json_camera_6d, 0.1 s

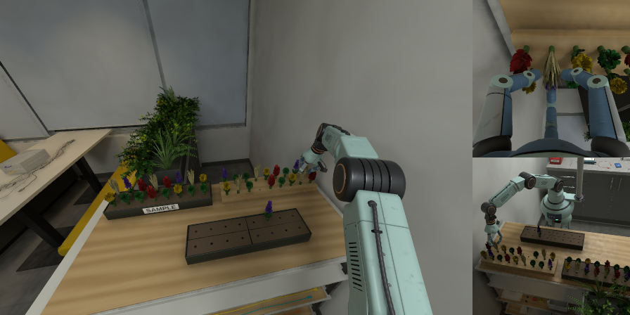R 364 61 839, -6 64 77, -94 -29 17, 38, tips 0 -27 146, 23 13 146, -23 13 146. Base. Camera 660, 0 -84 -54
{"arm": {"position": [0.364, 0.061, 0.839], "rotation": [-0.331, 0.712, -0.620, -0.942, -0.290, 0.170], "gripper": 0.038, "thumb": [0.000, -0.027, 0.146], "index": [0.023, 0.013, 0.146], "middle": [-0.023, 0.013, 0.146]}, "base": [0.000, 0.000, 0.000]}

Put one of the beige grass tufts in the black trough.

{"arm": {"position": [0.364, 0.062, 0.839], "rotation": [-0.331, 0.712, -0.620, -0.942, -0.290, 0.170], "gripper": 0.031, "thumb": [0.000, -0.024, 0.145], "index": [0.019, 0.011, 0.145], "middle": [-0.019, 0.011, 0.145]}, "base": [0.000, 0.000, 0.000]}
